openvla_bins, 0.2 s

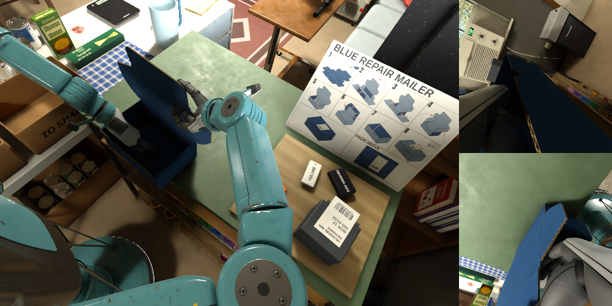R -119 -133 609, -64 -67 37, -26 65 72, 57, tips 16 10 124, 21 83 125, 4 83 125. L -274 -30 803, 19 23 95, -76 -58 29, 61, tips 12 -11 124, 19 -88 125, 4 -88 125. Base. Camera 720, 9 -50 -86

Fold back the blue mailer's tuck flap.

124 133 129 168 159 115 152 128 128 128 128 128 128 128 128 128 128 128 128 128 128 128 174 128 128 128 128 128 128 128 128 128 128 128 128
